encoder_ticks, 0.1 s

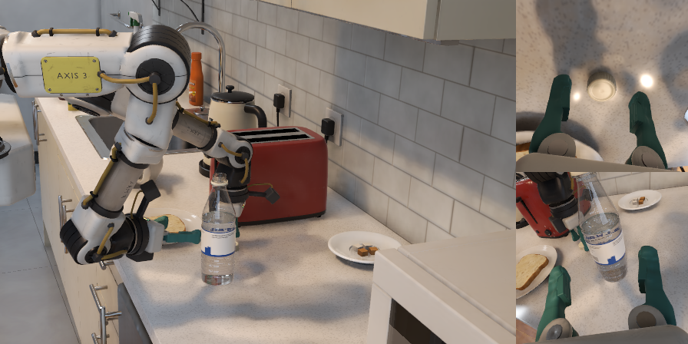R joints 21 78 12 130 -38 -92 153, 398 -94 133, 89 41 -21, 42 -91 0, 72. L joints -39 102 -62 52 -99 -60 136, 562 71 24, 0 0 -100, -50 -86 0, 61. Torso joints 897. Camera 79 -1200 627, 37 87 -32, 92 -38 4
2283,2937,2188,3528,1619,1000,3784,72,1607,3203,1347,2638,927,1360,3596,61,897

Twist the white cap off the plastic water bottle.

2283,2937,2188,3529,1619,1000,3784,72,1563,3150,1351,2741,943,1366,3543,68,897
